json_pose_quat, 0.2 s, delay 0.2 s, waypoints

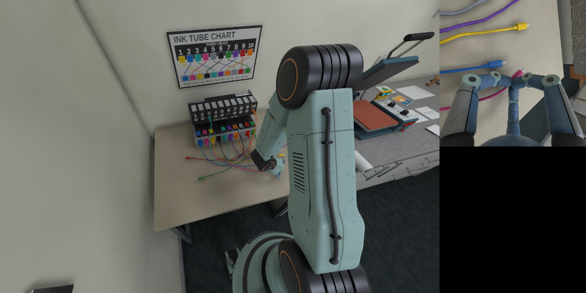R 352 -197 880, 15 -60 -79, -75 -59 30, 2, tips 0 -11 133, 5 3 130, -8 6 132. Base. Head -14 52. Camera 43 191 1556, 60 -15 -78, -25 -97 0
{"arm": {"position": [0.352, -0.197, 0.880], "rotation": [0.259, 0.870, -0.370, 0.198], "gripper": 0.002, "thumb": [0.000, -0.011, 0.133], "index": [0.005, 0.003, 0.130], "middle": [-0.008, 0.006, 0.132]}, "base": [0.000, 0.000, 0.000], "head": [-0.251, 0.899]}

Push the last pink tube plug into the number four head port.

{"arm": {"position": [0.352, -0.196, 0.901], "rotation": [0.258, 0.873, -0.363, 0.200], "gripper": 0.000, "thumb": [0.000, -0.003, 0.128], "index": [0.000, 0.000, 0.126], "middle": [0.001, -0.001, 0.125]}, "head": [-0.260, 0.895]}
